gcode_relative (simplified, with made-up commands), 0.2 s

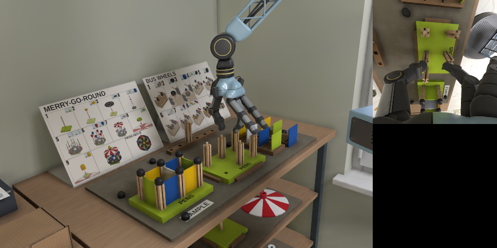R 649 264 161, -7 -2 -100, -92 -39 7, 37, tips 0 -31 175, 30 125 157, 0 29 178, -30 125 156. Camera -377 849 627, 86 -36 -36, -40 -91 -5

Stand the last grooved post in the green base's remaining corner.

G91 G1 X44.9 Y10.8 Z0.6 A0.1 B-0.5 C-0.5 S37.0
